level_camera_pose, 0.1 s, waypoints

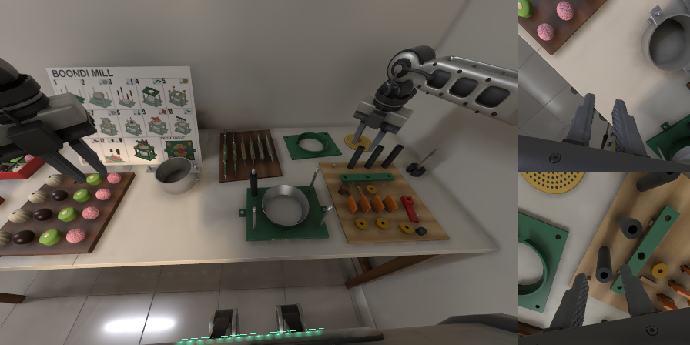R 315 332 405, 0 100 1, 70 0 -72, 38. L -307 234 206, 0 100 0, 79 0 61, 22. Base. Camera 1295, 0 75 66, 100 0 0
R579583351500600501570500428038 L423559302500600500579500561022 B500500500

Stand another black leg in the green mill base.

R579594351500600501569500428038 L423559302500600500579499561022
